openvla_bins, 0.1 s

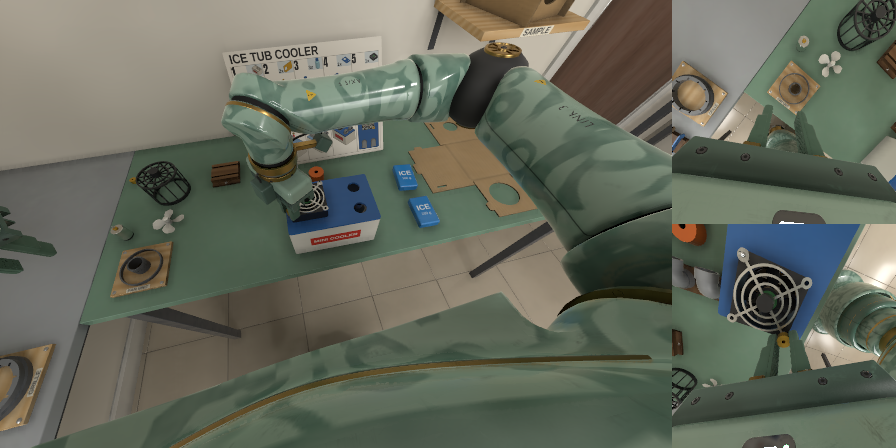R -93 -28 455, -1 50 86, 72 60 -34, 16. L -458 49 331, -19 29 94, 77 -55 33, 32. Base. Camera 520, 0 -52 -85

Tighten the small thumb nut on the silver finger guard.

128 127 127 127 151 167 0 128 128 128 128 128 128 74 128 128 128
